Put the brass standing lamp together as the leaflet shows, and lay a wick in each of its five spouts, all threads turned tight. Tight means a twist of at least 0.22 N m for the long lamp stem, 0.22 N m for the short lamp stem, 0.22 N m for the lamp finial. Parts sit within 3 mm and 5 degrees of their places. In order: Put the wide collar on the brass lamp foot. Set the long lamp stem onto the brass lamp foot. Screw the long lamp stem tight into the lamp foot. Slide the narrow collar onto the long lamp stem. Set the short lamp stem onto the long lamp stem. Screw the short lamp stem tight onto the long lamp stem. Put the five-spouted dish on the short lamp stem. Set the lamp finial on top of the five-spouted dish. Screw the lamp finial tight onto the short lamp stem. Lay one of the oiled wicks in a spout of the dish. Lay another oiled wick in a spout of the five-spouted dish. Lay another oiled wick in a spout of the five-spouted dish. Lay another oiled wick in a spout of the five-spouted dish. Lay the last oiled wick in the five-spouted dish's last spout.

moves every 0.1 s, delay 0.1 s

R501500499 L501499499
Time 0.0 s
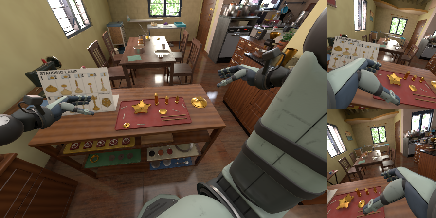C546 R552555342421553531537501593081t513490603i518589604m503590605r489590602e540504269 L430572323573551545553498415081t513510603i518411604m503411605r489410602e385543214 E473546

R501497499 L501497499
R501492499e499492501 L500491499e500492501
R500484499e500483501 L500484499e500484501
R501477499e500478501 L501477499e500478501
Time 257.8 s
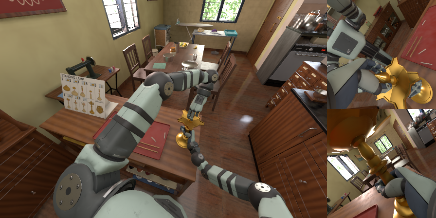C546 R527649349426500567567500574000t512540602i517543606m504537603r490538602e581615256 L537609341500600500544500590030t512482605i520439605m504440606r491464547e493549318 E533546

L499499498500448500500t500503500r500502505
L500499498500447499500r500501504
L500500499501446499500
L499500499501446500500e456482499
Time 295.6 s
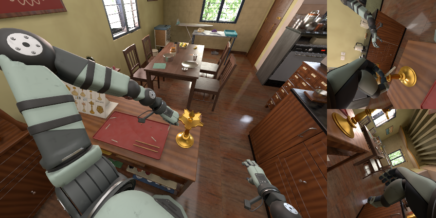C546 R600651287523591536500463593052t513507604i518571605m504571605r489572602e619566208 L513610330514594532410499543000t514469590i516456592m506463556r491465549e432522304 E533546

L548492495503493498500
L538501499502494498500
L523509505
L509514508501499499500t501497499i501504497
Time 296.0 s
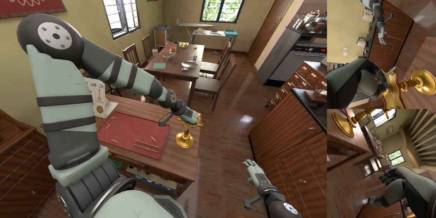C546 R599651287523591536500463593052t513507604i518571605m504571605r489572602e619566208 L532609329513592536406500535000t514469590i516456592m506463557r491465550e451518306 E533546

L500511506i500503498
L498504502t500498499
Li501503498
hold
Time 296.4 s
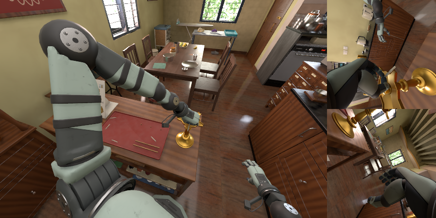C546 R599651286523591536500463593052t513507604i518571605m504571605r489572602e619566207 L533612330513592536406500534000t515469590i516456592m506463557r491465550e454520308 E533546

L499500500
L500504503500502500500
L502508506500504500500
L502510507500504500500
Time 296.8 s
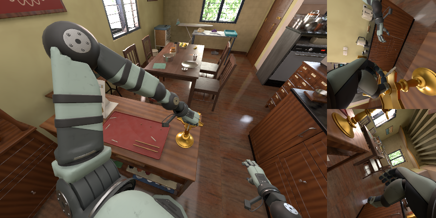C546 R600651287523591536500463593052t513507604i518571605m504571605r489572602e619566208 L534614331514592536407500537000t514469590i516456592m506463557r491465550e454521310 E533546

L501510506500503500500
L500508503
L500507502
L500506502
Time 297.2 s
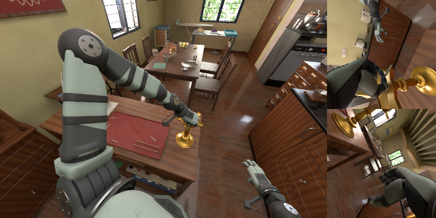C546 R599651286523591536500463593052t513507604i518571605m504571605r489572602e619566207 L535617333515592536408500540000t514469590i516456591m506463557r491465550e456524313 E533546

L500506501
L499504501
Lt500498500i500502499
Lt500499500i500501500
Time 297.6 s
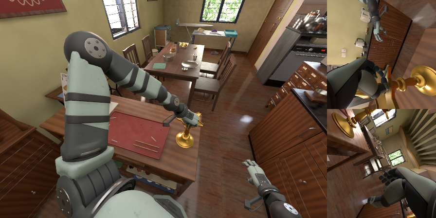C546 R599651287523591536500463593052t513507604i518571605m504571605r489572602e619566207 L535619334515592536408500540000t514470591i516456591m506463557r491465550e457525314 E533546

Lt500500499i500499500
Lt500501500
Li500498500
L499499498t500502500
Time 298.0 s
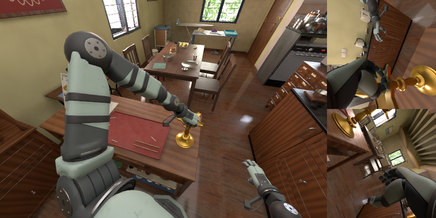C546 R599651286523591536500463593052t513507604i518571605m504571605r489572602e619566207 L535619334515592536408500540000t514470590i516456591m506463557r491465550e457525314 E533546

Lt500504500i500495501
Lt500507501i499489501m500500502r500501502
Lt500505500i498487500m500500503r500501503
Lt500502500i498488501m500500504r500501504
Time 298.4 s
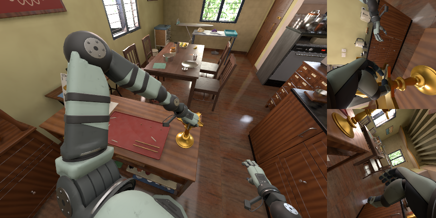C546 R600651286523591536500463593052t513507604i518571605m504571605r489572602e619566207 L535619334515592536408500539006t514475591i516450591m506463558r492466551e457525313 E533546

L500500498i498490501r500500502
Lm500500502r500500502
hold
L500500499m500500501
L500499499i499499502r500500501
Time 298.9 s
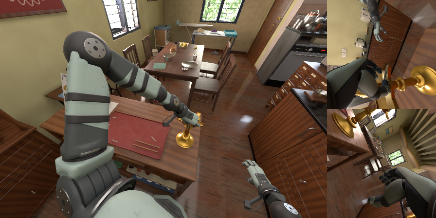C546 R600651287523591536500463593052t513507604i518571605m504571605r489572602e619566207 L535619334516592535408500540011t514476591i514442590m506463562r492466555e457525314 E533546

hold
Li500501502
hold
L499500500i500501501
L498498499i500501501
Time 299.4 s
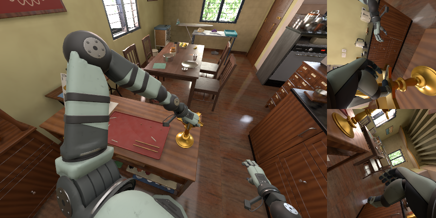C546 R599651287523591536500463593052t513507604i518571605m504571605r489572602e619566207 L535618334516592535408500540011t514476591i514443592m506463562r492466556e457525313 E533546

L498490497i500502500
L497479493
L494472491i500502499
L489470491500499500500
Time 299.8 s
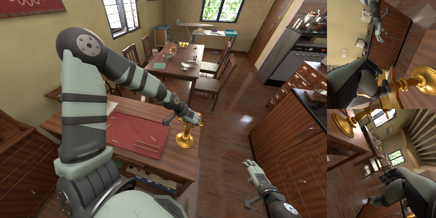C546 R599651286523591536500463593052t513507604i518571605m504571605r489572602e619566207 L535614332515592536408500540010t514476591i514444593m506463562r492466556e455522310 E533546

L478474495499493500500
L465481501498487500500
L453491507497482501500e460497483
L446501512497480501500e460502487
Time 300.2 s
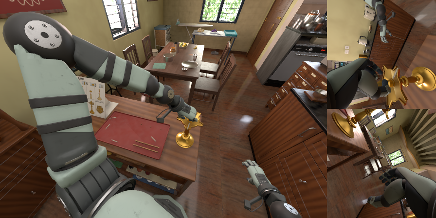C546 R599651287523591536500463593052t513507604i518571605m504571605r489572602e619566207 L526604331512593536405500531009t514476591i514445592m506463562r492466556e444516302 E533546

L447514516497480501500e465509495
L452526519496482501500e461525511
L460537520496483501500e467533521
L466544520496483500500
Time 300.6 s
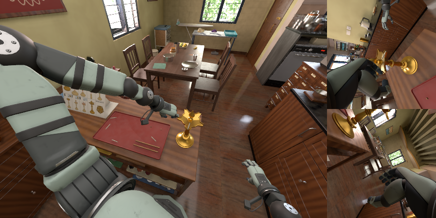C546 R600651287523591536500463593052t513507604i518571605m504571605r489572602e619566208 L503611339500595532400500500009t514476591i514445592m506463562r492466556e424526303 E533546

L472549518496482500500
L476551516496481500500
L480553512496477499500
L481553508495473498500
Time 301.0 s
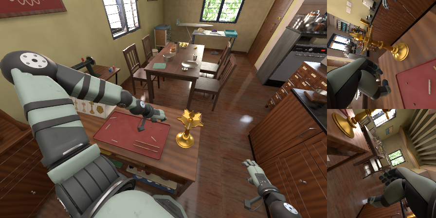C546 R600651287523591536500463593052t513507604i518571605m504571605r489572602e620566207 L492629346494596526403500476009t514476591i514445592m506463562r492466556e422534311 E533546

L478553505495472497500
L476551503496474497500e498539520
L478545501497479498500e496537515
L483539500498485498500e499532512
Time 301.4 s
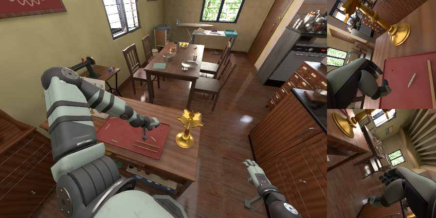C546 R600651286523591536500463593052t513507604i518571605m504571605r489572602e619566207 L482655349489598513422500438009t514476591i514445592m506463562r492466556e422553322 E533546

L491531499499492499500
L497524499
L500514499
hold
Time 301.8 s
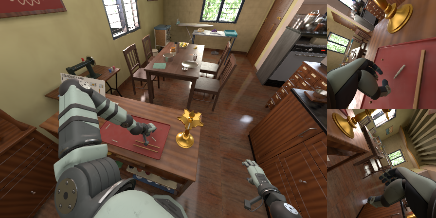C546 R600651286523591536500463593052t513507604i518571605m504571605r489572602e619566207 L479667349489599510429499430009t514476591i514445592m506463562r492466556e424561326 E533546

hold
hold
L502505495
L504512492
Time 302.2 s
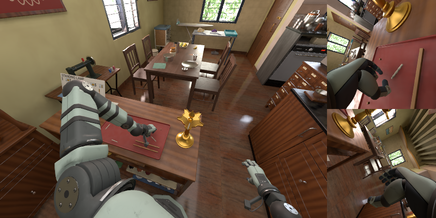C546 R600651287523591536500463593052t513507604i518571605m504571605r489572602e619566207 L479668349489599511429499430009t514476591i514445592m506463562r492466556e424561326 E533546

L504513493
L502511496
L501509498
L499508499
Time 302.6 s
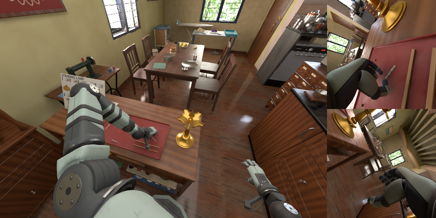C546 R600651286523591536500463593052t513507604i518571605m504571605r489572602e619566207 L480673346489599511429499430009t514476591i514445592m506463562r492466556e428566328 E533546

L499505499
hold
Lt501500500i500499501
Lt501498500i500503501
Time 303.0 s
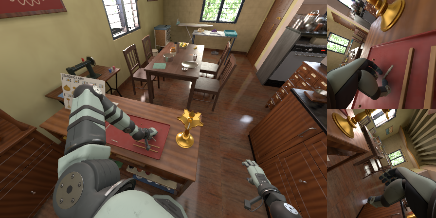C546 R600651287523591536500463593052t513507604i518571605m504571605r489572602e619566208 L481675347489599511429500430009t514476590i515446591m506463562r492466556e428567329 E533546

Lt500496500i500504501
Lt500496500
Li500504501
Li500504501
Lt500498500
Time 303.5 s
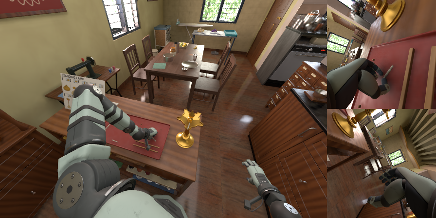C546 R600651287523591536500463593052t513507604i518571605m504571605r489572602e619566207 L481675347489599511429500430002t514472590i515451591m506463562r492466556e428567329 E533546

Lt500497500i500504501
Lt500497500
Lt500496500i500503501
Lt501501500i500499501
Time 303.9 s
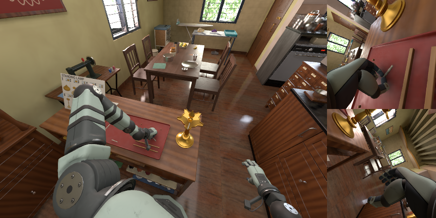C546 R600651287523591536500463593052t513507604i518571605m504571605r489572602e619566207 L481675347489599511429500430000t514469590i516455591m506463562r492466556e428567329 E533546

L497503498t501498499i500501500m500500499r500500499
Lt501497498i501503498m500500497r500500497
L498501498
L498498498m500500497
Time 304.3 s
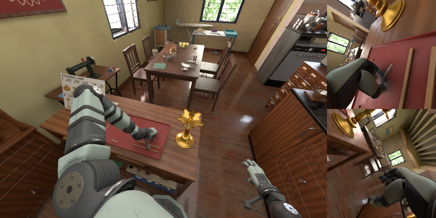C546 R600651287523591536500463593052t513507604i518571605m504571605r489572602e619566207 L481675347489599511429500430000t515469590i516455590m506463560r492466554e428567329 E533546

L498495498m500500497r500500498
L499493499i500502499r500500498
L499490499t500499500i500501500m500500497r500500498
L499487499m500500499r500499498
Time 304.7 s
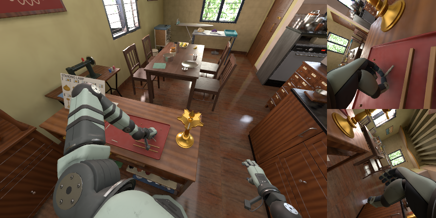C546 R600651286523591536500463593052t513507604i518571605m504571605r489572602e619566207 L480673347489599511428499430000t515469590i516455591m506463557r492466551e427564328 E533546

L500484499r500499499e493490495
L500483499t500498499i500502499m500500501
L500486499r500500501
L499493499
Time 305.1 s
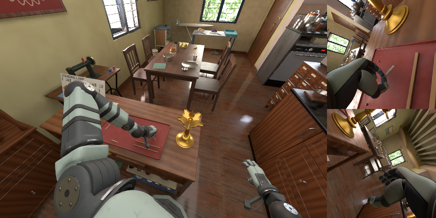C546 R600651287523591536500463593052t513507604i518571605m504571605r489572602e619566207 L480667347489599511429500430000t515469590i516455591m506463556r492465550e425561326 E533546

hold
hold
L502488501
L506475504
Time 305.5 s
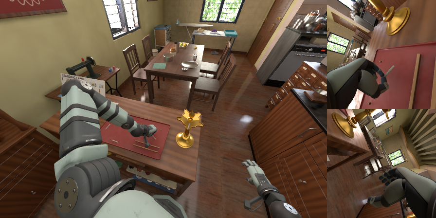C546 R600651287523591536500463593052t513507604i518571605m504571605r489572602e619566207 L480665347489599511428499430000t515469590i516455591m506463557r492465551e424559325 E533546

L513462510501499501500
L520454515502498502500
L524447516502498502500e525458490
L523445514502497502500
